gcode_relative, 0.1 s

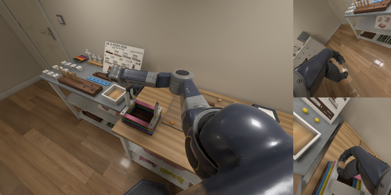R 577 -262 124, -17 7 -98, 39 -91 -13, 21, tips 15 30 124, 24 64 125, 6 67 126, -10 42 57, -22 41 51. L 386 410 250, 0 0 -100, -99 -17 0, 32, tips 15 -23 124, 23 -70 125, 7 -70 125, -10 -40 66, -22 -39 59. Base. Head -34 46. Camera 100 -45 650, 57 -39 -72, -56 -83 0

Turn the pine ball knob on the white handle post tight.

T1 G91 G1 X0.4 Y0.1 Z-0.1 A-0.1 B0.1 C-7.0 S6.0
T2 G91 G1 X0.0 Y0.0 Z0.0 A0.0 B0.0 C0.0 S32.2
